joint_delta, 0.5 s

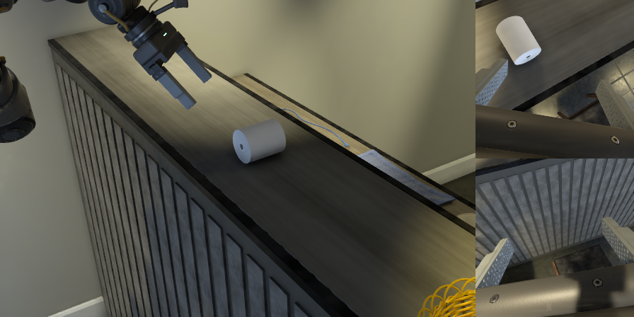R joints 103 39 -54 125 -57 14 -69, 430 -34 194, 18 86 -47, 98 -13 14, 110. L joints 139 -12 72 126 65 16 9, 328 581 181, 35 50 -79, 82 -57 0, 110. Torso joints 762. Camera 1403 222 639, -82 33 -47, 40 91 -7

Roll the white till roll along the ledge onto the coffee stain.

done
